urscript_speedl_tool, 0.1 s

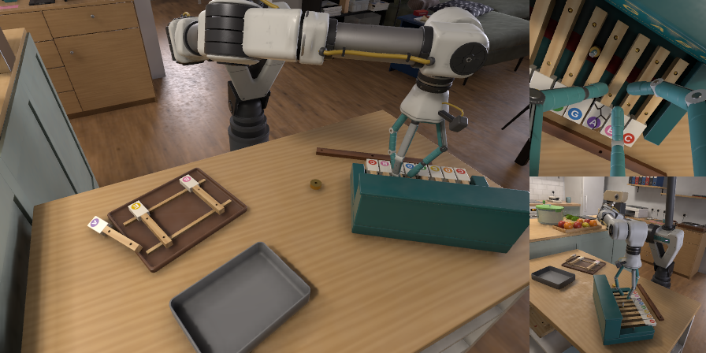R 304 464 560, 0 100 0, -98 0 18, 26, tips 0 -19 200, 17 9 199, -16 9 199. Base. Camera 536, 0 65 76, 100 0 0

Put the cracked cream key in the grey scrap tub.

speedl(in_tool([0.001, 0.000, 0.056, 0.00, 0.00, 0.00]), a=5)
rq_move(217)
set_thumb([0.000, 0.000, 0.000])
set_index([0.000, 0.000, 0.000])
set_middle([0.000, 0.000, 0.000])
set_base([0.000, 0.000, 0.00])
